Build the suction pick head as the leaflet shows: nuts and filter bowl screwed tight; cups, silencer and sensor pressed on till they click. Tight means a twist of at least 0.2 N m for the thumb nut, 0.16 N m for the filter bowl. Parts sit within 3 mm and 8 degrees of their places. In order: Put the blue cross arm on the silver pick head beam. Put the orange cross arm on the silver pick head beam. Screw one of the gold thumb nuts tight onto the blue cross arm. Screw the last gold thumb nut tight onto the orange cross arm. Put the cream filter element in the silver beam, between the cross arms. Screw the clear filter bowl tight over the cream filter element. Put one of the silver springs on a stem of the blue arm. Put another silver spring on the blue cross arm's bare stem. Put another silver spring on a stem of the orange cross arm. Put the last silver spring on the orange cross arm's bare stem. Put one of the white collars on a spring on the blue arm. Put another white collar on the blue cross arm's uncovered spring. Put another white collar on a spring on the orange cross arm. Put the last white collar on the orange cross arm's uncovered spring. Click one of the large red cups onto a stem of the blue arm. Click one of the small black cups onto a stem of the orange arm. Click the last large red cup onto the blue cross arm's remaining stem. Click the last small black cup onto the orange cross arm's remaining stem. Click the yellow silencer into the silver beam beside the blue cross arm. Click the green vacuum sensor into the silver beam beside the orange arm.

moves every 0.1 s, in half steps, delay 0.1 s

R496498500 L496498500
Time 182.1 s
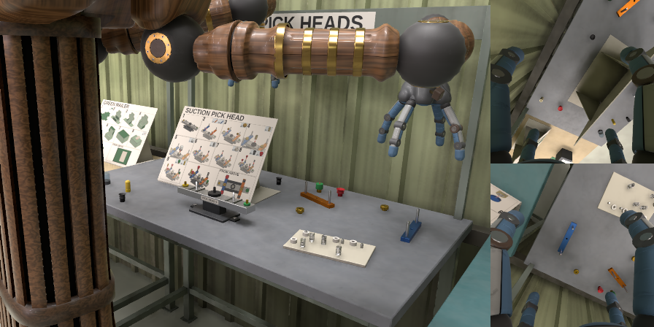C515 R612558530500600500438500578196t500390679i609500679m500609679r391500679e572498434 L508531669500600500562500422196t500610679i610500679m500390679r390500679e498474566

R496494500 L496496500
R497484499e501490508 L497486499e501492506
R498472501e501476508 L497472499e501476506
R496460500e501466508 L496462500e501466506
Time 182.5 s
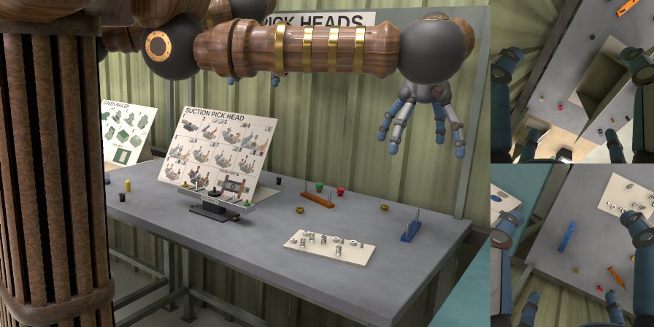C515 R612555530500600500438500578196t500390679i609500679m500609679r391500679e572495434 L508528669500600500562500422196t500610679i610500679m500390679r390500679e498471566

R496452500e501462508 L494454501e501464506
R496448500e501458508 L496450500e501462506
R496450502e502458510 L498452501e501460506
R498452501e502460510 L496454502e501460506
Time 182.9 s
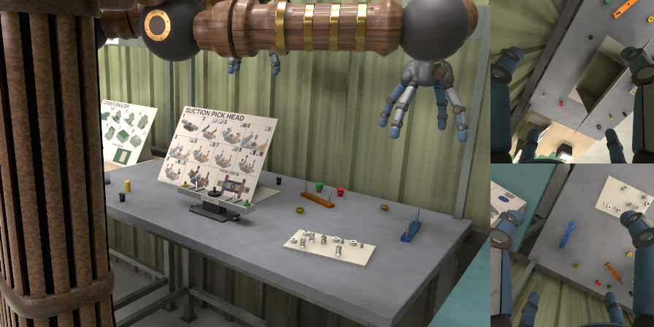C515 R612544530500600500438500578196t500390679i609500679m500609679r391500679e572485434 L508517669500600500562500422196t500610679i610500679m500390679r390500679e497461566

R498456501e501460508 L496456502e501460506
R496456500e501458508 L496456502e501460506
R496456500e501460508 L500446504e500456509
R498454501e501460508 L503438507i509499496e499452512
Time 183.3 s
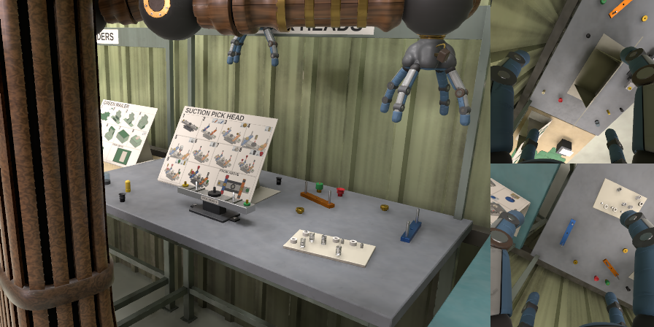C515 R611534530500600500438500578196t500390679i609500679m500609679r391500679e572476434 L506510667498600499562500422196t500610679i598502684m500390679r390500679e498453565

R499456503e501460508 L506434513i516498494e498448514
R499456503e502458505 L509432516i523497491e496446515
R499464503e502464505 L511438519i531495488e496450515
R499468503e502470504 L512442521i538494484e498454514
